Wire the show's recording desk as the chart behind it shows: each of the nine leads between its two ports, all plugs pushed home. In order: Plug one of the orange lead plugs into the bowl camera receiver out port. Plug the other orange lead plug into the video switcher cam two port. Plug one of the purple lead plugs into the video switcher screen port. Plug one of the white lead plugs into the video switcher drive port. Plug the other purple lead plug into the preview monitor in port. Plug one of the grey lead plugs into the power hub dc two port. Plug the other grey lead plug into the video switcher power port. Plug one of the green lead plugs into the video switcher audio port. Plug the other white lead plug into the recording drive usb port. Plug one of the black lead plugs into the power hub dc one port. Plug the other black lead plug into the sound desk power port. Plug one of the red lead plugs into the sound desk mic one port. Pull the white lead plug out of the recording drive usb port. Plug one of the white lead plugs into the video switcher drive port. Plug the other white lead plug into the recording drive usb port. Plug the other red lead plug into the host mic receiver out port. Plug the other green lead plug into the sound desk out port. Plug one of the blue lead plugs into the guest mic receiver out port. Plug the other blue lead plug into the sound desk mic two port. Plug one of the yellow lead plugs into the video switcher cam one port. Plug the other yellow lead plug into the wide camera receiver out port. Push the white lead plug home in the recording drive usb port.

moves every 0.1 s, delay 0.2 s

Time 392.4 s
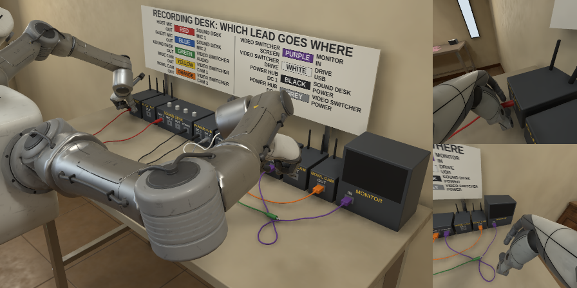C527 R535629471494591542599500512010t517532622i518569624m507547580r489543571e488579362 L409678680529590533575500433007t517466622i518433623m507454577r489455567e354586605

L497491497m500500502r500501503
L494482493
L490474485500501500500
L488473476500502500500e482473496
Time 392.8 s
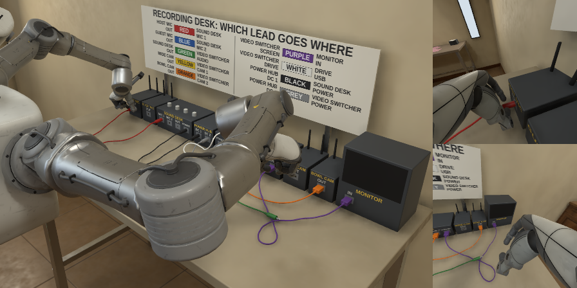C527 R535629471494591542599500512010t517532622i518569624m507547580r489543571e488579362 L408674679529590533575500433007t517466622i518433623m507453580r489456571e352583605

L498478464500507500500e484474495
L513485455499513501500e491479495
L522491451499516501500e498483495
L526493450499517501500
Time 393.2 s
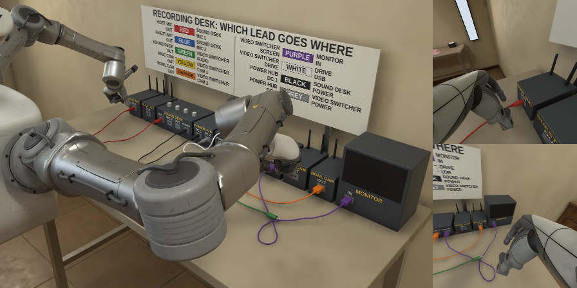C527 R534629471494591542599500512010t517532622i518569624m507547580r489543571e488578362 L408665665532590530568500426007t517466622i518433623m507453580r489456571e345572603

L526493450499517500500
L526492450499517500500
L526493449500517500500
L526493449500517500500e513489495
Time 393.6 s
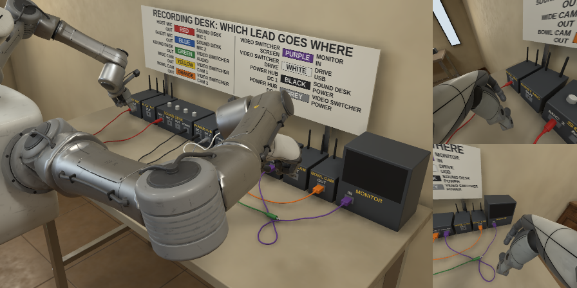C527 R535629471494591542599500512010t517532622i518569624m507547580r489543571e489578362 L420663644538590521548501412007t517466622i518433623m507453580r489456571e345566601

L526493450499517500500
L526493452499517500500
L524494455499516500500
L520495461499514500500
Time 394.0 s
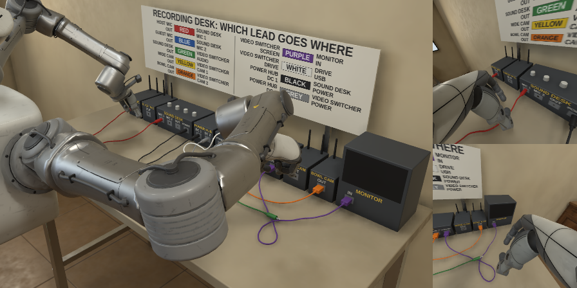C527 R535629471494591542599500512010t517532622i518569624m507547580r489543571e489578362 L431660623542590512526501403007t517466622i518433623m507453580r489456571e350562599

L515496470499511500500
L510496478500508500500e511495496
L507497485500505500500
L505498489500503500500
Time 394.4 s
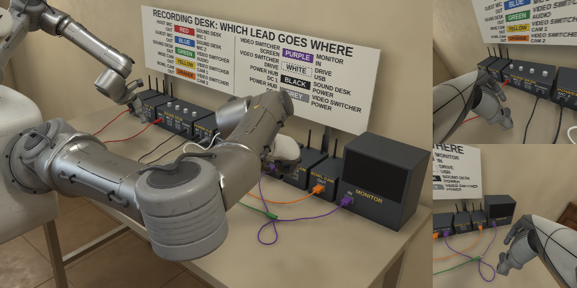C527 R535629471494591542599500512010t517532622i518569624m507547580r489543571e489578362 L439658610543590505510501400007t517466622i518433623m507453580r489456571e354559597

L502499494499502500500
L500499497
L499499499500501500500
hold
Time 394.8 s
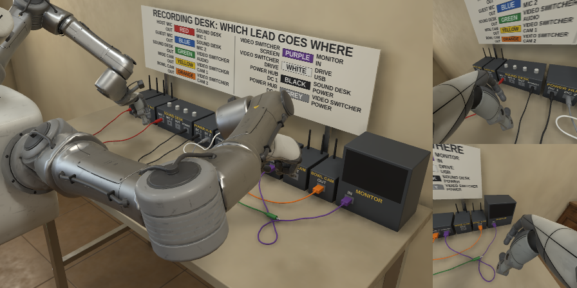C527 R535629471494591542599500512010t517532622i518569624m507547580r489543571e489578362 L440658606543590503506500400007t517466622i518433623m507453580r489456571e356559597

hold
hold
B499494500
B498483500
L500499498 B496470500
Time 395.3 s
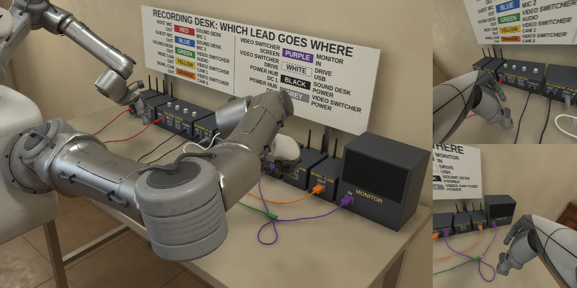C527 R535629471494591542599500512010t517532622i518569624m507547580r489543571e489578361 L441658606542591503506501400007t517466622i518433623m507453580r489456571e357559596

B495458500
B494449500
B493442500
B492438500
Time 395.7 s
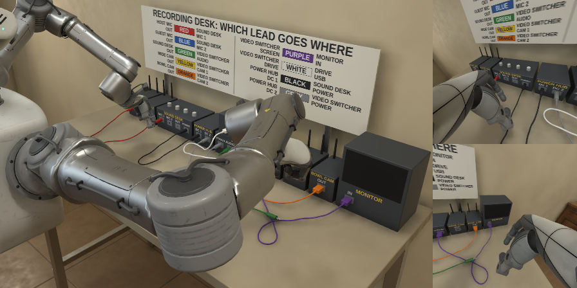C527 R543629461495591542599500512010t517532622i518569624m507547580r489543571e499579349 L449658596543590503505500400007t517466622i518433623m507453580r489456571e367559584

B492436500
B492438500
B493442500
B494449500
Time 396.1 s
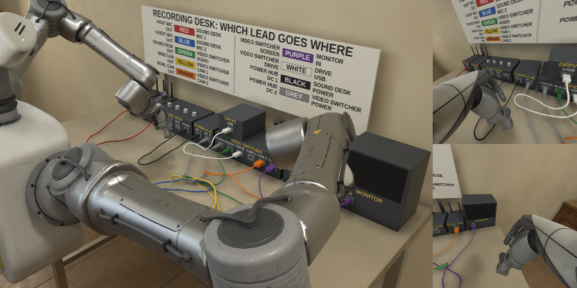C527 R560629440494591542599500512010t517532622i518569624m507547580r489543571e516578329 L466658576542591503506501400007t517466622i518433623m507453580r489456571e384559564

B495458500
B496469500
B498482500
hold
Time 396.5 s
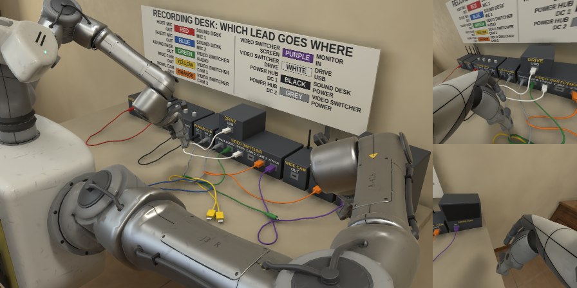C527 R574629425494590542599501512010t517532622i518569624m507547580r489543571e528578316 L480658560542591503506501400007t517466622i518433623m507453580r489456571e395559550

hold
hold
hold
hold
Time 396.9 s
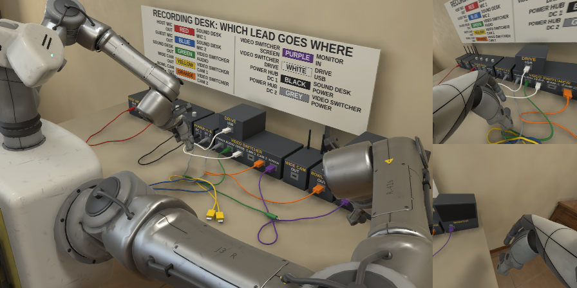C527 R575629424495591542599500512010t517532622i518569624m507547580r489543571e529578314 L481658559542590503506500400007t517466622i518433623m507453580r489456571e396559549

hold
hold
hold
L504501494500503500500t500501500i500499500
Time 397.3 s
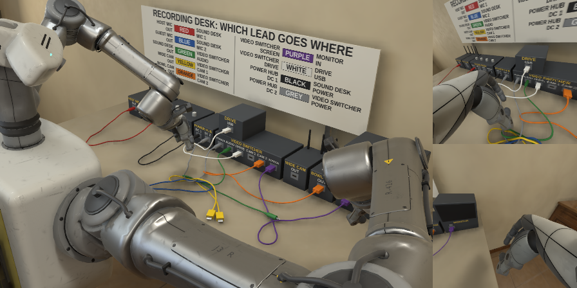C527 R575629423494591542599500512010t517532622i518569624m507547580r489543571e529578314 L481658558542591503506501400007t517466622i518433623m507453580r489456571e397559549

L513502486500506500500t500502500i500497500
L523503476500510500500
L530504470500512500500
L534505465500514500500i499500500e532504493
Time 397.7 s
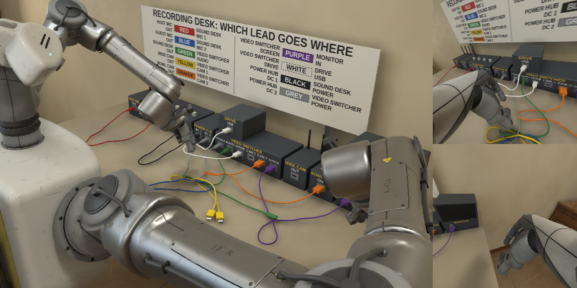C527 R575629423494591542599500512010t517532622i518569624m507547580r489543571e529578314 L485659554542591501500501400009t517467622i519431623m507453580r489456571e401560548

L536506464500516499500e533504491
L536505463500516499500
L536505463499516499500
L536505463499516500500
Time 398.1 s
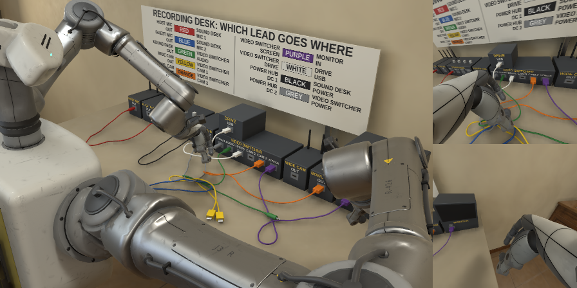C527 R575629423494591542599500512010t517532622i518569624m507547580r489543571e529579314 L500661540541591492479501402010t517468622i518430624m507453580r489456571e415561545

L537505464500516500500
L537506464500516499500e533508486
L537506464500516499500
L535508464500515499500
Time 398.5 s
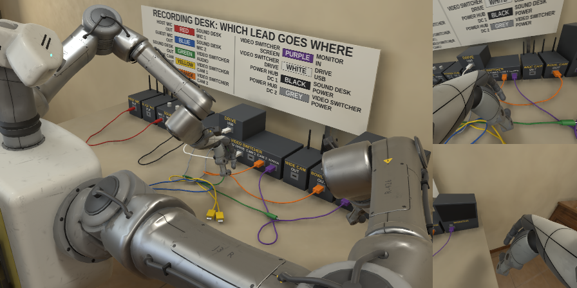C527 R575629423494591542599500512010t517532622i518569624m507547580r489543571e529578314 L516664524538591483457500410010t517468622i518430624m507453580r489456571e428564540

L533511466499514499500
L527516473499511499500
L519520482500507499500
L511520489500504499500
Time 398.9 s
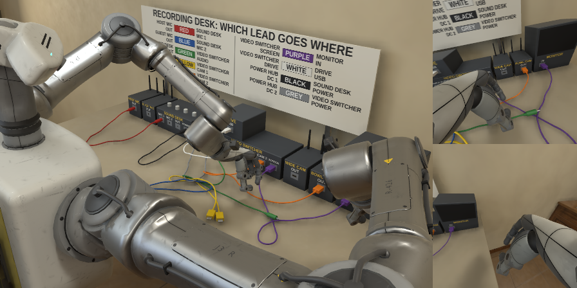C527 R575629423494591542599500512010t517532622i518569624m507547580r489543571e529578314 L530668509533591474439500420010t517468622i518430624m507453580r489456571e440570534

L506517494e512514494
L502512497e508511496
L500509498
L499506500
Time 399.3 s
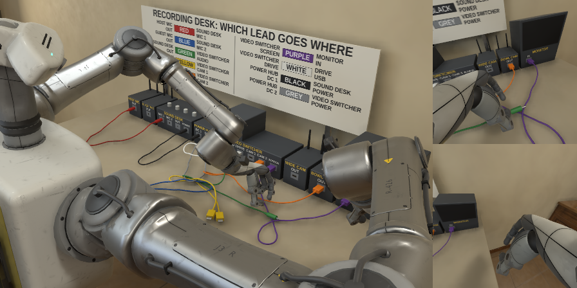C527 R575629423494591542599500512010t517532622i518569624m507547580r489543571e529578314 L535676505532591473435500424010t517468622i518430624m507453580r489456571e445576532

L499503500
hold
hold
hold
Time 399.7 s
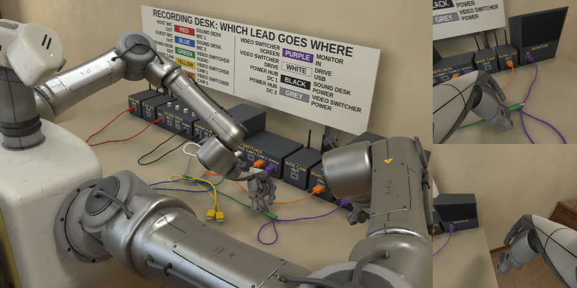C527 R575629423494591542599500512010t517532622i518569624m507547580r489543571e529579314 L536679504532591473435500424010t517468622i518430624m507453580r489456571e445578532

L501504498500501500500
L503509496500502500500
L503512496500502500500
L502510497
L501508497
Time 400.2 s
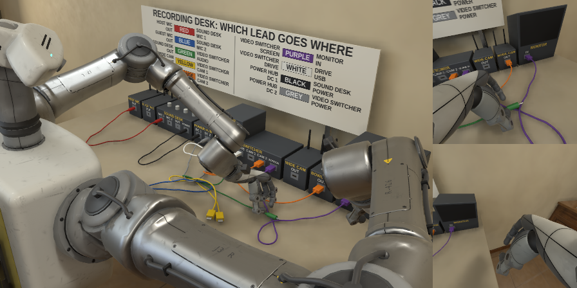C527 R575629423494591542599500512010t517532622i518569624m507547580r489543571e529579314 L537682503532591472434500425010t517468622i518430624m507453580r489456571e447581531

L501506497
L500504498
L500502499
hold
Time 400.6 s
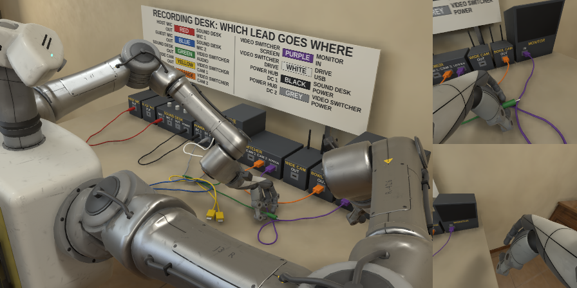C527 R575629423494591542599500512010t517532622i518569624m507547580r489543571e529579314 L538685502531591472434500425010t517468622i518430624m507453580r489456571e448584531

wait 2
Lt500497500i500503500
Lt501495500i501505500
hold
Lt501495500i501505500
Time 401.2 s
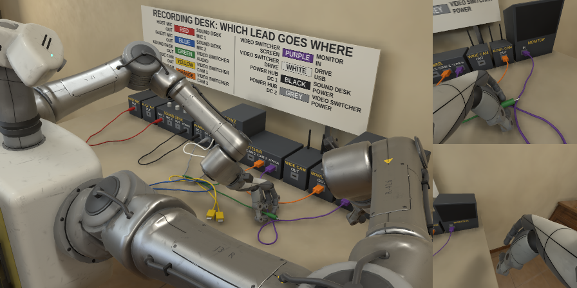C527 R575629423494591542599500512010t517532622i518569624m507547580r489543571e529579314 L538686502532591472434500425008t517467622i518431624m507453580r489456571e448584530

Lt501495500i500505500
Lt501495500i500505500
Lt500496499i500504498
Lt501489495i502512493m500500497r500500497
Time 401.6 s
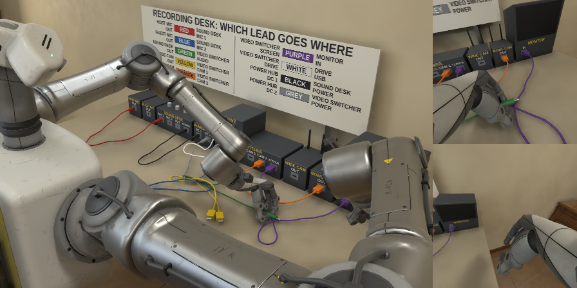C527 R575629423494591542599500512010t517532622i518569624m507547580r489543571e529579314 L538686502532591472434500425001t518462623i519436624m507453580r489456571e448584530

Lt502482491i504519488
Lt502480491i504519489m500500496r500500497
Lt502480492i504519490m500500497r500500497
Lt502480492m500500497r500500497
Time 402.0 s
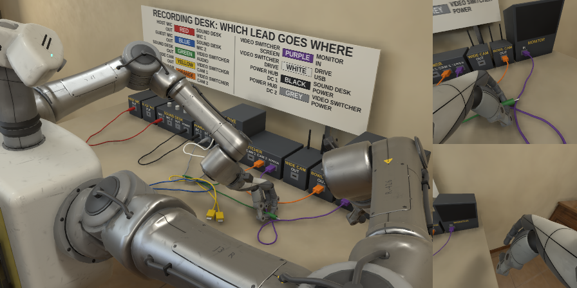C527 R575629423494591542599500512010t517532622i518569624m507547580r489543571e529579314 L538686502532591472434500425000t518461621i519438623m507453577r489456569e448584530

Lt502480492m500500497r500500497
Lt502480491m500500497r500499497
Lt502480491i504519489m500500497r500499497
L498495500t502480491m500500497r500499497
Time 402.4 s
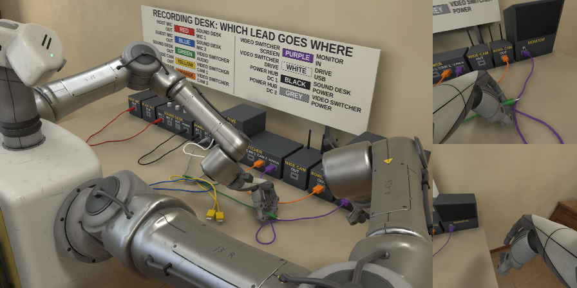C527 R575629423494591542599500512010t517532622i518569624m507547580r489543571e529579314 L538686502532591472434500425000t518460622i519438623m507453573r489456565e448584530

L498489500t502480491m500500497r500499497
L498481500t502480491m500499498
L498476499t502480491m500499498r500499499
L499476499t502480491m500499499
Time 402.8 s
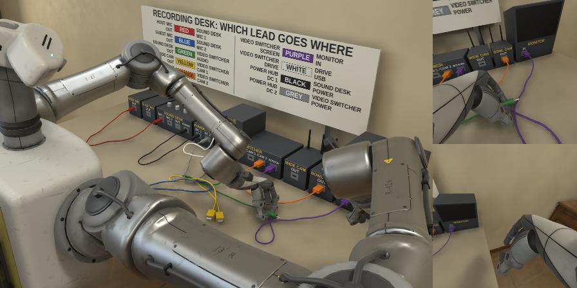C527 R575629423494591542599500512010t517532622i518569624m507547580r489543571e529579314 L538683502532591472434500425000t518460621i519438623m507453569r489455561e447581531

L499480500t502480491m500499499
L499484500t502480491e499487497
L499488500t502480491e500490497
L499492500t502480491e500494498
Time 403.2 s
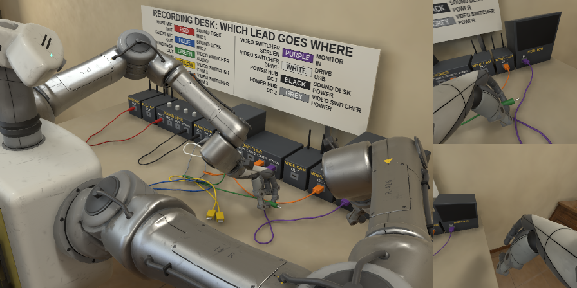C527 R575629423494591542599500512010t517532622i518569624m507547580r489543571e529578314 L538674502532591472434500425000t518460621i519438623m507452568r489454561e446574530

L498495500t502480491
L498496500t502480491
Lt502480491
Lt502480491
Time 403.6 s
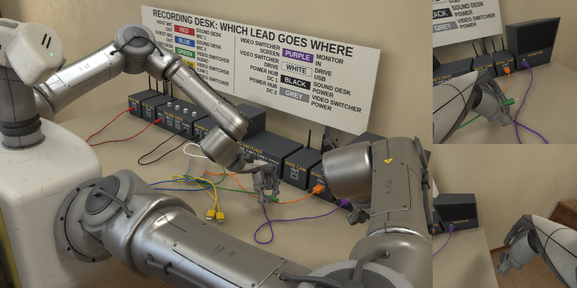C527 R575629423494591542599500512010t517532622i518569624m507547580r489543571e529578314 L538671502532591472434500425000t518460621i519438623m507451568r489454561e445572530

Lt502480491
Lt502480491
L498499500t502480491
L494493505500497500500t502480491
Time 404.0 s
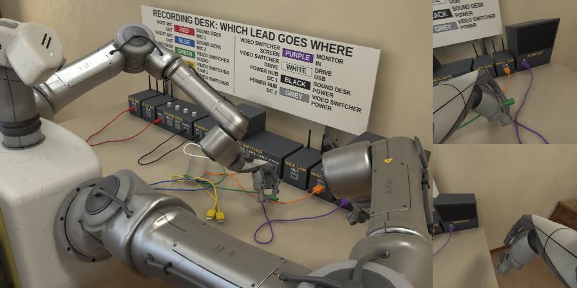C527 R575629423494591542599500512010t517532622i518569624m507547580r489543571e529578314 L538671502532591472434500425000t518460621i519438623m507451568r489454561e445572530

L489486512500493500500t502480491
L481476521500489500500t502480491
L475470527500486500500t502480491
L471466533500483500500t502480491
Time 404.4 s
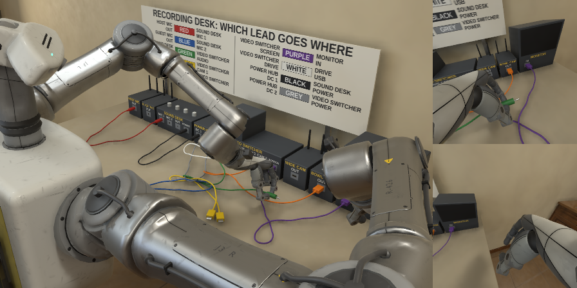C527 R575629423494591542599500512010t517532622i518569624m507547580r489543571e529578314 L536668506533591474439500421000t518460621i519438623m507451568r489454561e441568532

L469467535500482500500t502480491e473474507
L467470538500482501500t502480491e472476506
L465475539500481501500t502480491e471480507
L463482541500481501500t502480491e472486509
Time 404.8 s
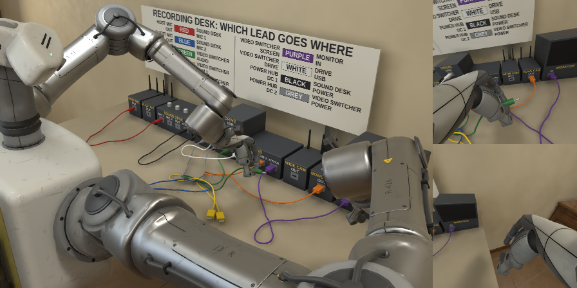C527 R575629423494591542599500512010t517532622i518569624m507547580r489543571e529578314 L524654520539590483459500409000t518460621i519438623m507451568r489454561e429557536

L461488541500481500500t502480492e472490510
L460492542500482500500t502480492e473494510
L459495542500482501500t502480491e473497510
L459496542500482501500t502480491e474498509
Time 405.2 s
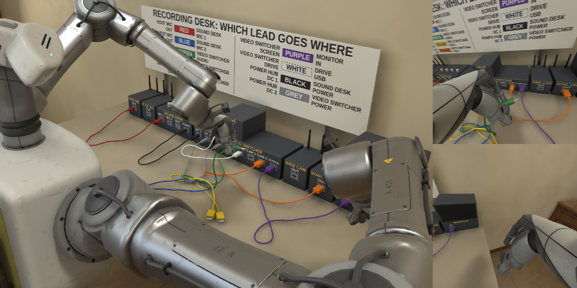C527 R575629423494591542599500512010t517532622i518569624m507547580r489543571e529578314 L509648537543590493485500401000t518460622i519438623m507451568r489454561e416552540

L459497542500482501500t502480491e475499508
L460497542500482501500t502480491
L459499542499482501500t502480491
L458502541498483501500t502480491
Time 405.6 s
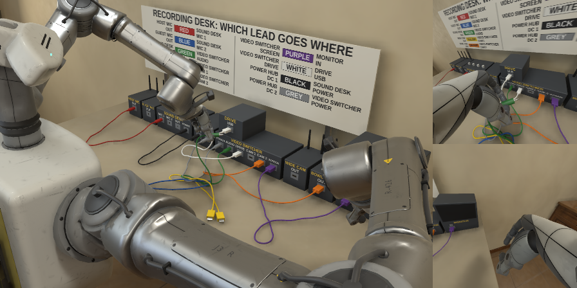C527 R575629423494591542599500512010t517532622i518569624m507547580r489543571e529578314 L493646554543590503510499400000t518460621i519438623m507451568r489454561e404551544

L458504541497484500500t502480491
L459506541496485500500t502480491e473507508
L458509540495485500500t502480491e473509507
L460513541494485499500t502480491e475513508
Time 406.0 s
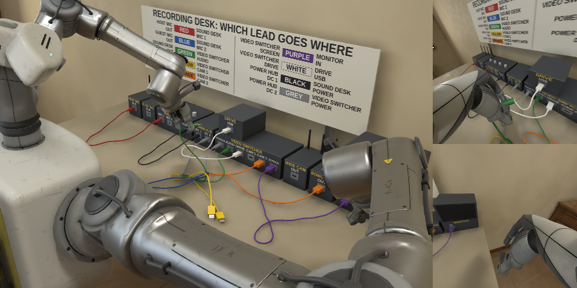C527 R575629423494591542599500512010t517532622i518569624m507547580r489543571e529578314 L476647572541591510533495406000t518460621i519438623m507451568r489454561e391554547

L462516542493485499500t502480491e478517509
L466518543494486499500t502480491e484518509
L469521544494486498500t502480491e489521509
L473523545494486498500t502480491e494523509
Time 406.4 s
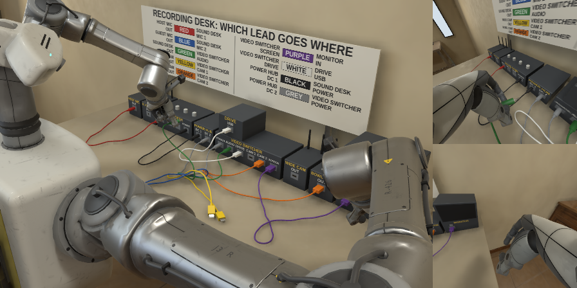C527 R575629423494591542599500512010t517532622i518569624m507547580r489543571e529578314 L461653589539591510552487416000t518460621i519438623m507451568r489454561e381560551

L475524546494486498500t502480491e499525509
L480525545495487498500t502480491
L485527543496489497500t502480491
L497527536498492498500t502480491
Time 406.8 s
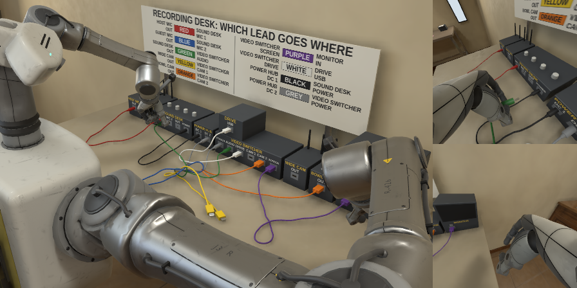C527 R575629423494591542599500512010t517532622i518569624m507547580r489543571e529579314 L450663608540591510568478430000t518460621i519438623m507451568r489454561e380570554

L508526528499496499500t502480491
L514521520t502480491
L513515514t502480491
L510509509t502480491
